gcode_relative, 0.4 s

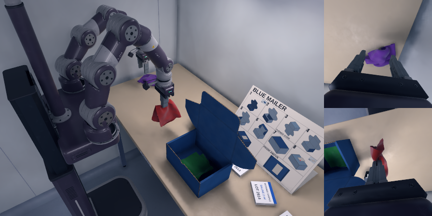R 394 -120 212, -1 1 -100, 0 100 1, 2. L 514 325 146, -1 0 -100, 1 100 0, 70. Base. Camera -64 -870 951, 38 65 -66, 85 -53 -3

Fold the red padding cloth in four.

T1 G91 G1 X-0.1 Y-72.5 Z-2.6 A0.0 B0.0 C0.0 S0.0
